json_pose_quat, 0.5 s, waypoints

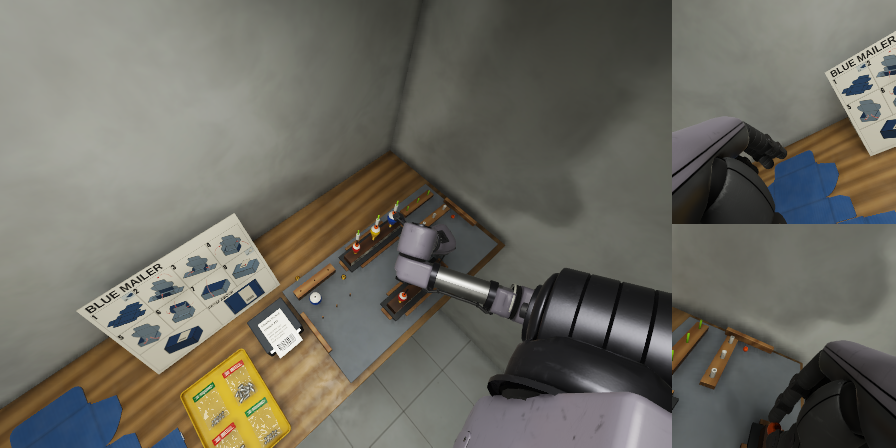R 212 -519 193, 9 -7 -99, -48 -88 2, 0, tips 14 35 125, 21 56 126, 5 44 67, -12 42 59, -27 39 54. L 450 340 395, 0 0 -100, -100 0 0, 96, tips 15 12 123, 26 -105 124, 5 -106 125, -16 -106 122, -40 -102 103. Base. Head -54 60. Camera 199 -54 987, 29 -40 -87, -81 -58 0
{"right": {"position": [0.212, -0.519, 0.193], "rotation": [0.025, 0.968, -0.245, 0.052], "gripper": 0.000, "thumb": [0.014, 0.035, 0.125], "index": [0.021, 0.056, 0.126], "middle": [0.005, 0.044, 0.067], "ring": [-0.012, 0.042, 0.059], "little": [-0.027, 0.039, 0.054]}, "left": {"position": [0.450, 0.340, 0.395], "rotation": [0.001, 0.707, -0.707, 0.000], "gripper": 0.096, "thumb": [0.015, 0.012, 0.123], "index": [0.026, -0.105, 0.124], "middle": [0.005, -0.106, 0.125], "ring": [-0.016, -0.106, 0.122], "little": [-0.040, -0.102, 0.103]}, "base": [0.000, 0.000, 0.000], "head": [-0.948, 1.052]}

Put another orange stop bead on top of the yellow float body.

{"right": {"position": [0.166, -0.458, 0.205], "rotation": [0.020, 0.975, -0.214, 0.053], "thumb": [0.016, 0.044, 0.123], "index": [0.020, 0.047, 0.123]}, "left": {"position": [0.450, 0.340, 0.396], "rotation": [0.000, 0.707, -0.707, 0.000]}}
